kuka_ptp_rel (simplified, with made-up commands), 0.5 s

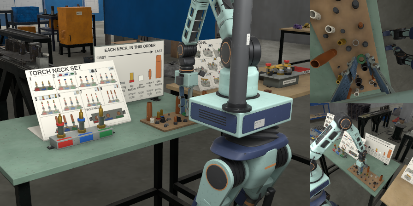R joints 23 40 5 115 -8 25 -102, 442 -144 54, 1 0 -100, -100 1 -1, 28. Torso joints 430. Base. Camera -822 1045 586, 75 -60 -28, -62 -78 0

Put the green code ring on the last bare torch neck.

PTP_REL {A1 -16.95, A2 -7.70, A3 -2.89, A4 0.07, A5 4.95, A6 7.49, A7 24.25}
GRIP(18.2)
